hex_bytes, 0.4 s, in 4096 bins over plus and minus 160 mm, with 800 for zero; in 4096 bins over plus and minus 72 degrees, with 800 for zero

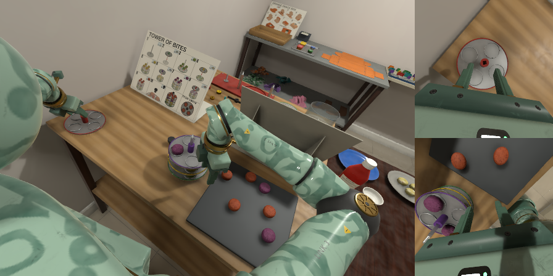R 80 474 333, -1 100 0, 27 0 -96, 49. L -424 539 597, 5 86 50, 99 1 -10, 46. Base. Camera 605, 11 70 71, 99 -16 0

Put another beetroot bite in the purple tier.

AF1B4F8F67FF7FF7428CC800800800800800800954800800800
